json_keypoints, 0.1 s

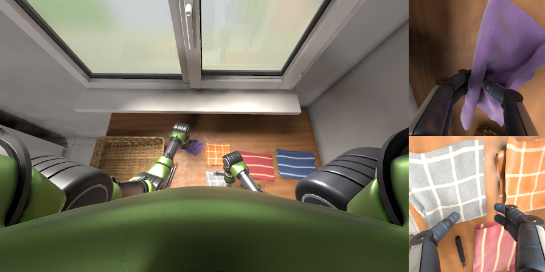R 204 -136 60, 14 0 -99, 99 0 14, 62, tips 0 -40 146, 12 39 147, -12 39 147. L 431 121 31, 37 0 -93, -93 0 -37, 0, tips 0 6 143, 12 -5 146, -12 -6 146. Base. Head 0 69. Camera 87 0 1016, 36 0 -93, 0 -100 0
{"right": {"points": [187.6, -135.2, 179.2, 163.2, -135.6, 54.8, 244.5, -135.7, 65.9], "thumb": [0.0, -40.3, 145.7], "index": [11.5, 38.8, 146.8], "middle": [-11.5, 38.9, 147.0]}, "left": {"points": [386.5, 120.4, 142.1, 422.2, 120.7, 27.1, 440.7, 120.6, 34.6], "thumb": [0.0, 6.4, 142.9], "index": [11.5, -4.8, 145.8], "middle": [-11.5, -5.8, 146.1]}, "base": [0.0, 0.0, 0.000], "head": [-0.001, 1.200]}

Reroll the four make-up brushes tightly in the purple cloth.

{"right": {"points": [187.8, -135.2, 179.3, 163.4, -135.6, 54.9, 244.3, -135.7, 65.8], "thumb": [0.0, -40.8, 145.8], "index": [11.5, 39.2, 147.1], "middle": [-11.5, 38.6, 147.0]}, "left": {"points": [386.8, 120.4, 142.1, 422.4, 120.7, 27.1, 441.0, 120.6, 34.6], "thumb": [0.0, 7.4, 142.5], "index": [11.5, -5.8, 144.3], "middle": [-11.5, -5.8, 144.6]}, "base": [0.1, -0.2, 0.000]}
